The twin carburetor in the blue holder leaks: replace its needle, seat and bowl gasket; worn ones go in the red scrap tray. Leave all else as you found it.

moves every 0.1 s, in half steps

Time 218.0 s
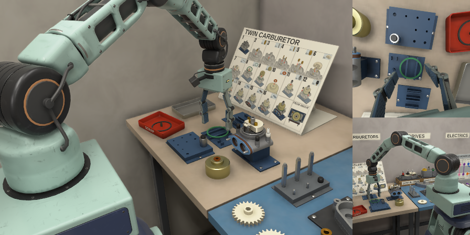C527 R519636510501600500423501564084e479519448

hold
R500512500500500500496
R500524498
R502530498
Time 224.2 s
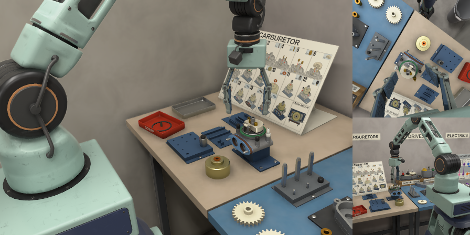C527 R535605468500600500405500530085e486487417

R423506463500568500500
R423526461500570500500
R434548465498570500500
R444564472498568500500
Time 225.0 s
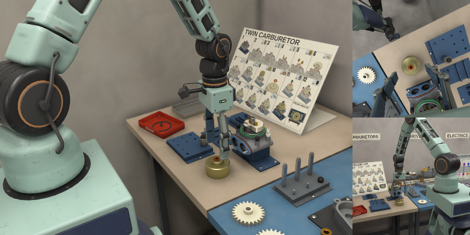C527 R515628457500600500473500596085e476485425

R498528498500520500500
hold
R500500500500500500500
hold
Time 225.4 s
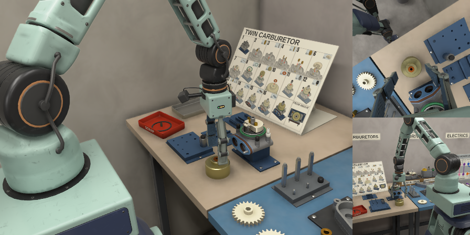C527 R515631457500600500478500598085e477488427

R500502500
R498516498
R498532500
R498538502
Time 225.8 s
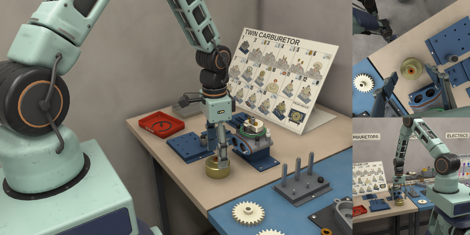C527 R515635457500600500478500598085e478490429

R498536500
R500522500
hold
hold
R500498500500500500479
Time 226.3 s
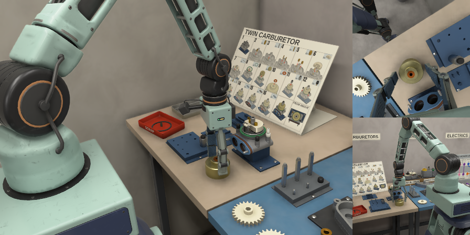C527 R515639457500600500478500598085e480493431

hold
R500500500
hold
hold
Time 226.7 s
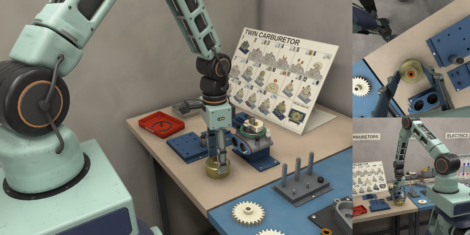C527 R515639457500600500478500598070e480493431

hold
R500500500500500500491
hold
hold
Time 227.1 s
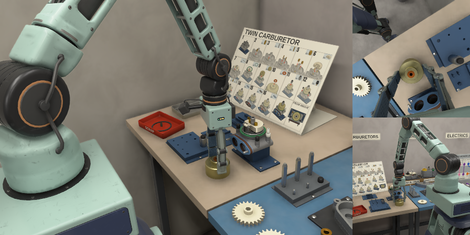C527 R515639457500600500478500598070e480493431

hold
hold
R500490500
R500476500
R502448500
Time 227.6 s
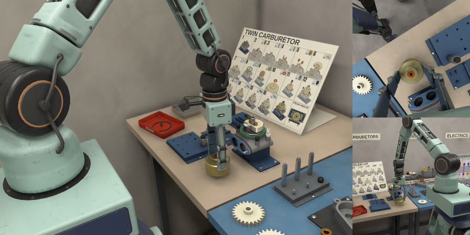C527 R515635457500600500478500598069e479492430

R504424502
R509408505
R517406508
R528410515
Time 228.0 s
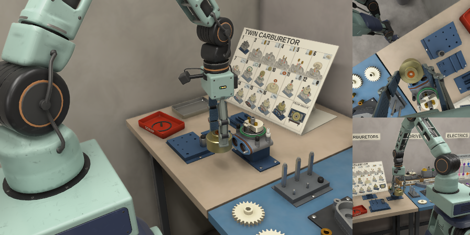C527 R517616459500600500478500598069e472481423

R541416521
R556430528e507496487
R568448534e524514499
R579470539
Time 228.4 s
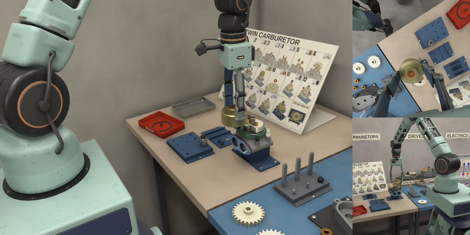C527 R530601465499600500478500598069e473480421

R579490541
R566506535
R547512523
R523510509
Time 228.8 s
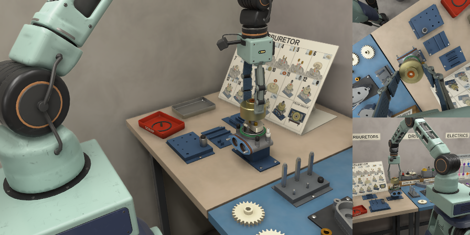C527 R543602472499600499478500598069e481490426

hold
hold
hold
hold
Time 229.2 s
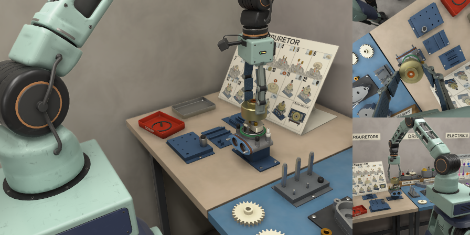C527 R543603472500600500478500598069e482490426

R498510500
R496522498
R496532498
R500536500
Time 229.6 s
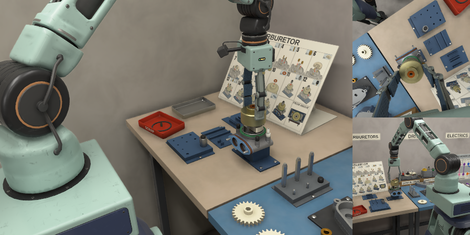C527 R542608472500600500478500598069e482492427

R500536500
R500532500
R500524500
R500518500
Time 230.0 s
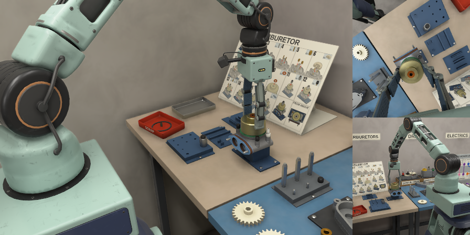C527 R542614472500600500478500598070e484495429

R500510500
hold
hold
R500506500500500500510
hold
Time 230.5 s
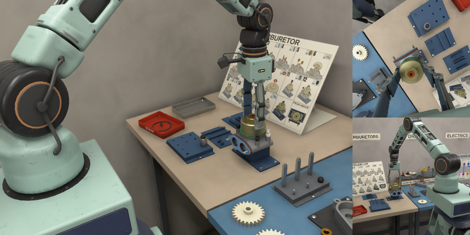C527 R542614472500600500478500598070e484495429

hold
hold
hold
hold
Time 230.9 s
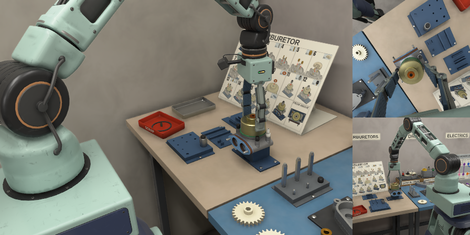C527 R542615471500600500478500598080e484496429

R500476500
R496454502500496500460
R477448511500470500460
R454460521500444500460
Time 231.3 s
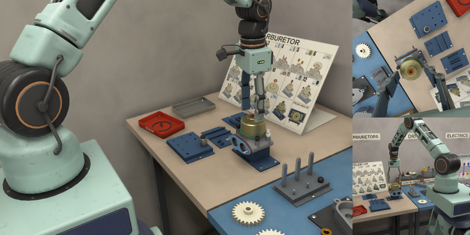C527 R540607472500600500469500595069e482491427

R435480532500430500467
R423500535500428500500
R420516537500428502500
R422524537500426502500
